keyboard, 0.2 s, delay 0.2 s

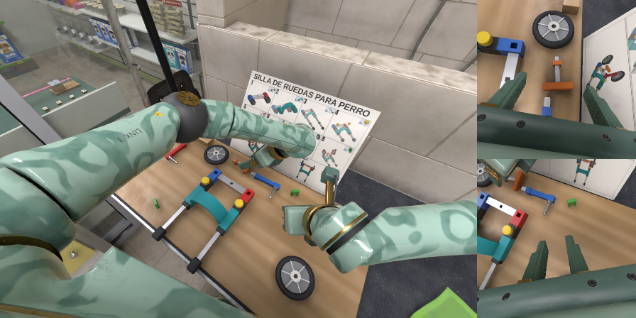R 142 439 206, -2 83 56, 100 0 3, 28. L 44 512 431, -52 77 37, 65 7 76, 88. Base. Head 22 50. Camera 598, 0 77 64, 100 0 0

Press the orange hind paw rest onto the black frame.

L> f1 i1 q3
